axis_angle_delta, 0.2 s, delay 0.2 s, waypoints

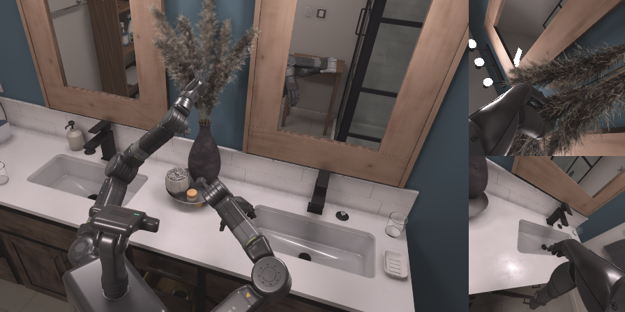R 485 36 259, 0 0 -100, 100 0 0, 96, tips 15 -12 123, 21 106 124, 4 106 125, -13 107 122, -28 104 102. L 581 418 644, 35 90 26, -84 42 -33, 18, tips 15 -28 124, 21 -61 126, 4 -60 126, -12 -58 122, -28 -57 109. Camera -159 -585 1182, 57 57 -58, 73 -68 6

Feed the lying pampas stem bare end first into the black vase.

right position: 0.0 -0.1 0.0; rotation: 0.85 -0.51 -0.14 0.1
left position: 4.2 1.9 -5.9; rotation: -0.48 0.27 0.83 4.2; gripper: 0.4; thumb: -0.1 -1.2 -0.3; index: 0.0 0.6 -0.2; middle: 0.0 0.3 -0.1; ring: 0.0 0.3 -0.1; little: 0.0 0.0 0.0
